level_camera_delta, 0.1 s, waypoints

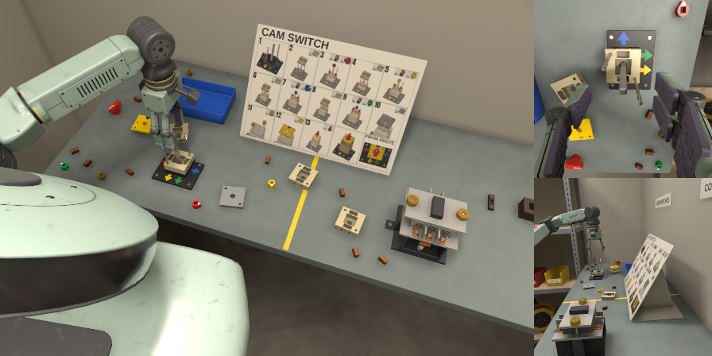R -206 735 681, 0 100 0, -32 0 -95, 64. Base. Camera 885, 2 80 59, 100 -2 0

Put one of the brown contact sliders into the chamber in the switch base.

R520451500500501500460
